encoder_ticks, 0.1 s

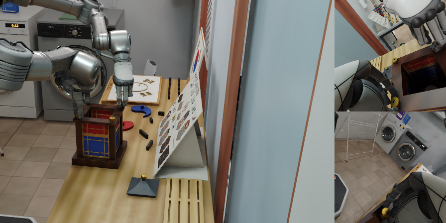R joints 66 51 -83 123 91 -46 -34, 455 -49 197, 0 0 -100, -36 93 0, 16, tips 16 34 133, 27 71 136, 6 62 132, -11 46 61. L joints 54 50 -69 114 65 -48 5, 576 74 198, -1 0 -100, -35 94 0, 16, tips 16 -35 133, 26 -72 136, 6 -63 133, -11 -46 61. Torso joints 850. Base. Camera 848 -1397 842, -6 91 -41, 100 9 4
2804,2630,1105,3448,3085,1530,1659,16,16,34,133,27,71,136,6,62,132,-11,46,61,2664,2620,1260,3350,2782,1505,2109,16,16,-35,133,26,-72,136,6,-63,133,-11,-46,61,850,0,0,2048

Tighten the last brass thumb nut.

2831,2587,1124,3381,3235,1426,1418,25,15,31,134,26,72,136,6,71,135,-11,45,67,2597,2597,1294,3392,2562,1425,2380,26,16,-32,133,25,-72,136,7,-73,135,-11,-45,66,850,0,0,2048
